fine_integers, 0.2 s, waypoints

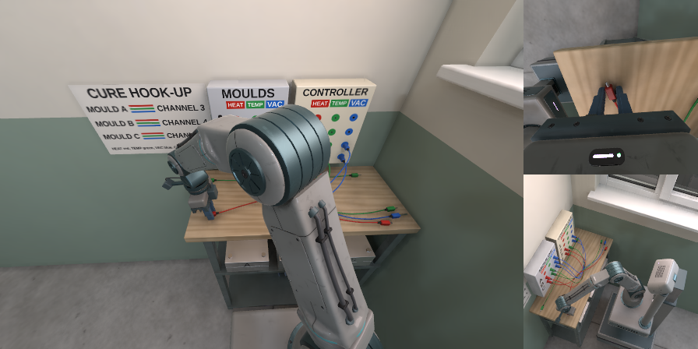R 425 293 15, -1 -13 -99, 100 0 -1, 20. Base. Camera 8 146 539, 76 -4 -65, -6 -100 0
42490,29278,1472,21592,21587,-1501,1976,0,0,0

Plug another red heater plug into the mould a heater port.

42496,29264,1393,22444,22461,335,1973,15,0,2
